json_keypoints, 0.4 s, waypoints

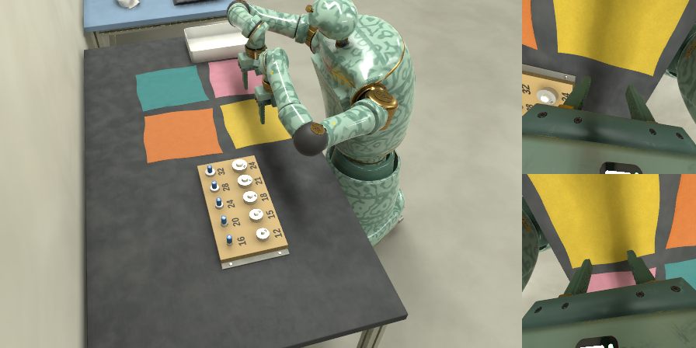R 443 -97 120, 1 1 -100, 100 1 1, 60. L 437 94 115, -1 1 -100, -100 -1 1, 60. Base. Camera 812 1219 1078, -20 -66 -72, -96 28 0
{"right": {"points": [441.7, -97.3, 240.1, 402.6, -96.8, 119.8, 482.5, -96.3, 120.5]}, "left": {"points": [438.1, 93.5, 234.5, 397.1, 93.8, 114.8, 477.5, 94.5, 114.3]}, "base": [0.0, 0.0, 0.000]}

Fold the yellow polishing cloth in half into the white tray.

{"right": {"points": [442.1, -96.6, 240.0, 402.9, -96.4, 119.7, 482.8, -95.9, 120.2]}, "left": {"points": [438.6, 94.1, 234.3, 397.5, 94.1, 114.6, 477.9, 95.0, 114.0]}, "base": [-6.5, -12.5, -0.029]}
